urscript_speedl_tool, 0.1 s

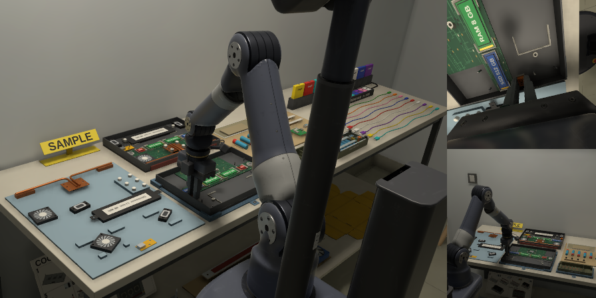R -6 772 1270, 0 100 0, 72 0 -69, 13. Base. Camera 809, 5 44 90, 99 -10 0

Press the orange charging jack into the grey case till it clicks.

speedl(in_tool([0.000, 0.000, 0.000, 0.00, 0.00, 0.00]), a=5)
rq_move(239)
set_base([0.000, 0.000, 0.00])
